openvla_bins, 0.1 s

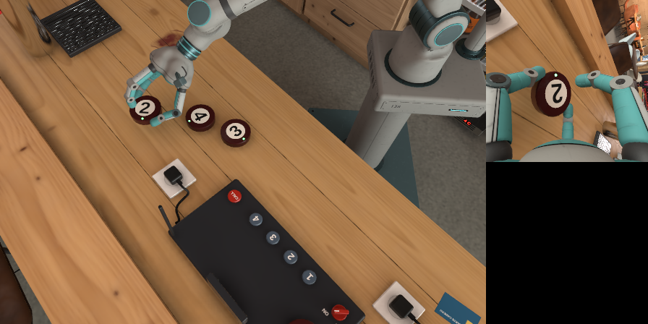R -265 -144 1010, -68 68 27, -73 -68 -10, 71, tips 0 -53 179, 23 13 172, -48 30 179. Camera 926, 0 -48 -88

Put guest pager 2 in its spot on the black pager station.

139 141 119 128 126 123 35 128 127 129 129 128 128 128 128 128
